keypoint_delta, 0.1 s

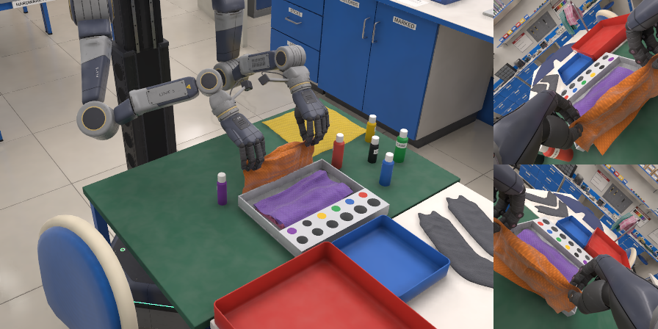R 21 843 1211, 12 99 -8, 69 -14 -71, 1, tips 16 42 123, 21 57 125, 4 59 125, -12 52 122, -28 54 109. L 170 843 1321, 4 99 -14, -46 14 87, 0, tips 16 -44 122, 21 -59 125, 4 -59 125, -12 -56 122, -27 -57 109. Base. Camera 958, 0 57 82, 100 0 0

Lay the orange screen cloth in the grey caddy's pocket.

R509508487503500499496502505t501510497i499492497m500498499r500500500l500500500 L509509487499499502500499502t500494498i499506498m500502499r500500500l500500500 B500500500
